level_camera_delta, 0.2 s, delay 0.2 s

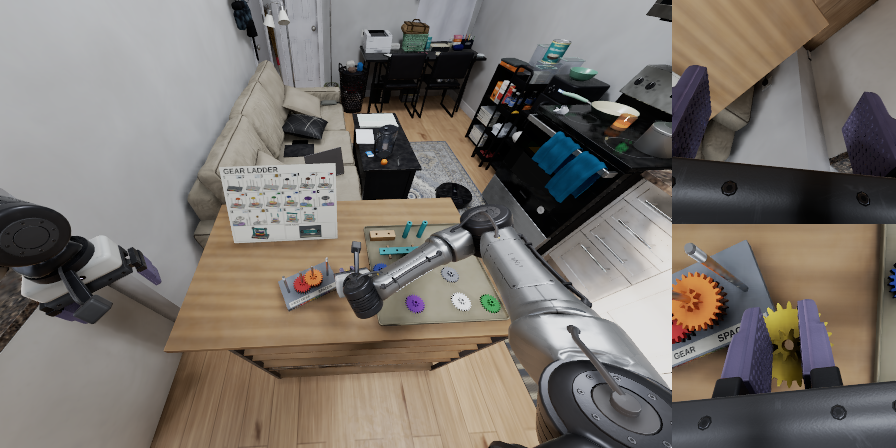R 36 622 323, -15 71 69, 98 0 22, 21. L -378 375 161, 0 100 0, -77 0 -64, 94. Base. Head -40 50. Camera 751, 0 77 64, 100 0 0

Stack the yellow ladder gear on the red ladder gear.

R410478481500488500479 L500500500 E500500
